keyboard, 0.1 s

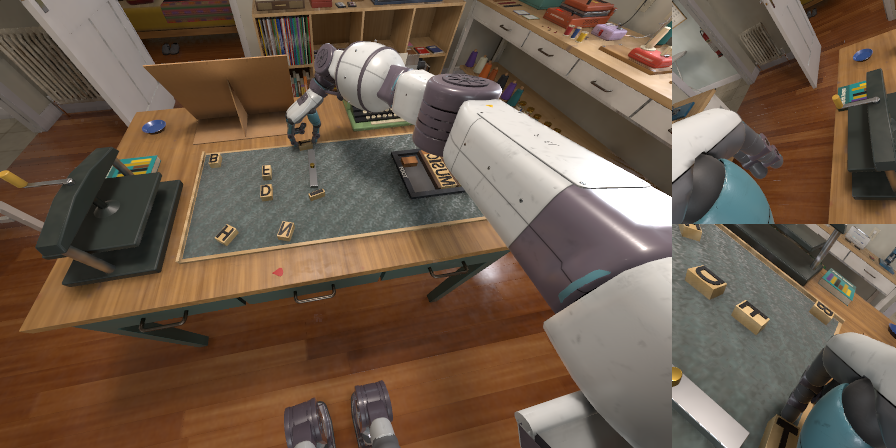R -115 524 705, 0 100 0, -95 0 -30, 29, tips 21 23 153, 22 92 155, 8 54 93. L -598 168 15, 0 100 0, 67 0 -75, 119, tips 22 14 152, 30 -130 154, 6 -130 154. Base. Camera 563, 0 84 54, 100 0 0

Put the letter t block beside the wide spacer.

R> x17 thumb 0 4 -1 index 0 -3 -1 middle 1 0 -1
